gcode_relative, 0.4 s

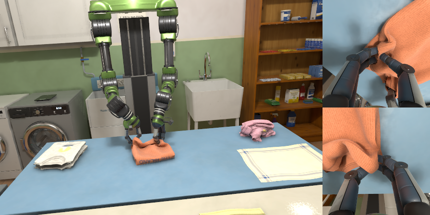R 535 -85 892, 0 0 -100, 1 -100 0, 0, tips 0 -5 146, 12 5 147, -12 3 147. L 553 60 892, 0 0 -100, 82 -57 0, 1, tips 0 15 144, 12 -3 147, -12 -5 145. Base. Camera 1710 -66 1458, -94 12 -31, 14 99 -6

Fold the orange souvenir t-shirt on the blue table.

T1 G91 G1 X0.0 Y0.0 Z0.0 A0.0 B0.0 C0.0 S26.4
T1 M100 (thumb) 0.0 -46.5 16.1
T1 M100 (index) 0.0 39.5 10.6
T1 M100 (middle) 0.0 41.0 11.4
T2 G91 G1 X0.0 Y-0.1 Z-0.4 A0.0 B0.0 C0.0 S37.0
T2 M100 (thumb) 0.0 38.6 13.2
T2 M100 (index) 0.0 -44.7 11.3
T2 M100 (middle) 0.0 -41.6 10.0
